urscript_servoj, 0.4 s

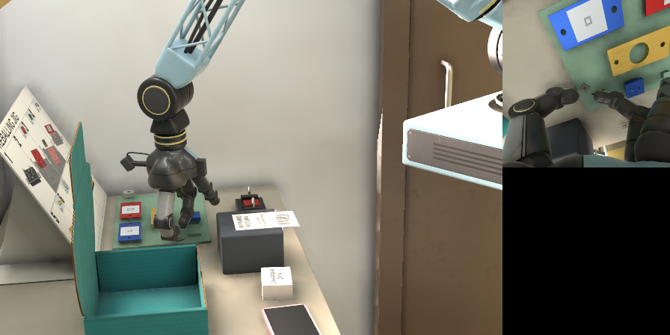R joints -64 49 -23 103 23 34 87, 522 469 25, 4 -7 -100, 52 -85 8, 23, tips 0 -25 158, 30 124 158, 0 22 160, -30 124 158. Torso joints 586. Camera -704 1350 642, 72 -62 -31, -66 -75 -3
servoj([-1.1215, 0.8610, -0.3983, 1.7928, 0.4083, 0.5954, 1.5235])
rq_move(216)
set_thumb([0.000, -0.025, 0.158])
set_index([0.030, 0.124, 0.158])
set_middle([0.000, 0.022, 0.160])
set_ring([-0.030, 0.124, 0.158])
set_torso([0.586])

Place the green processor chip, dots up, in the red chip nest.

servoj([-1.1153, 0.8692, -0.3918, 1.7936, 0.4142, 0.5846, 1.5201])
rq_move(217)
set_thumb([0.000, -0.024, 0.157])
set_index([0.030, 0.126, 0.157])
set_ring([-0.030, 0.125, 0.157])
